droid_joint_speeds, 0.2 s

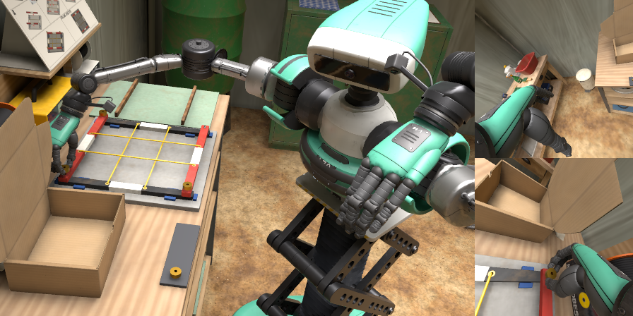R joints 104 70 -99 70 111 -53 -30, 602 -457 928, 1 0 -100, 91 40 0, 17, tips 15 31 124, 24 63 125, 6 63 125, -10 42 56, -22 41 51. L joints 116 66 -48 104 88 -115 34, 413 323 1268, 0 0 -100, -100 0 0, 96, tips 15 12 123, 21 -106 124, 4 -106 125, -13 -107 122, -28 -104 102. Torso joints 219. Base. Camera 933 633 1701, -53 -64 -55, -80 59 9

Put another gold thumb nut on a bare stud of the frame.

[-0.01, 0.00, 0.00, 0.00, 0.00, 0.01, 0.00, 0.98, 0.000, 0.000, 0.000, 0.000, 0.000, 0.000, 0.000, 0.000, 0.000, 0.000, 0.000, 0.000, 0.000, 0.000, 0.000, 0.00, 0.00, 0.00, 0.00, 0.00, 0.00, 0.00, 0.00, 0.000, 0.000, 0.000, 0.000, 0.000, 0.000, 0.000, 0.000, 0.000, 0.000, 0.000, 0.000, 0.000, 0.000, 0.000, 0.000, 0.000, 0.000, 0.00]
